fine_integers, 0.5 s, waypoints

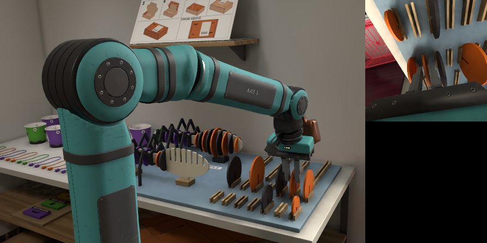R 634 -104 76, 25 1 -97, -3 100 0, 18. Camera -346 -433 475, 80 56 -22, 56 -83 -6
63380,-10422,7649,-396,28835,77,1773

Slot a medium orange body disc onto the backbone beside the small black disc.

63391,-10473,7622,-406,28910,80,0
